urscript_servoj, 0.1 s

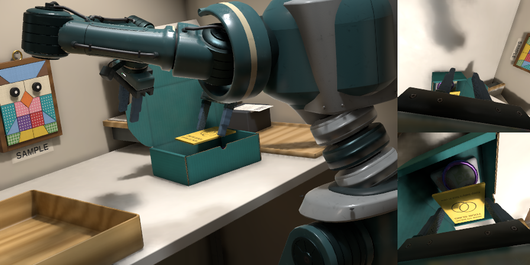R joints 69 16 -69 76 82 -79 -40, 519 20 885, -2 42 -91, -100 -7 -1, 94. L joints 124 64 -120 126 77 -73 -17, 447 272 993, 43 7 -90, 89 15 44, 40. Torso joints 365. Base. Camera -955 792 1273, 87 -43 -23, -47 -88 -12
servoj([1.1993, 0.2862, -1.2046, 1.3294, 1.4326, -1.3789, -0.6972]) # right
rq_move(37) # right
servoj([2.1564, 1.1129, -2.0934, 2.2052, 1.3430, -1.2776, -0.3001]) # left
rq_move(162) # left
set_torso([0.365])
set_base([0.000, 0.000, 0.0000])

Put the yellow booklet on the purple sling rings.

servoj([1.1951, 0.2875, -1.2047, 1.3292, 1.4308, -1.3753, -0.6985]) # right
rq_move(56) # right
set_base([0.000, 0.000, 0.0001])
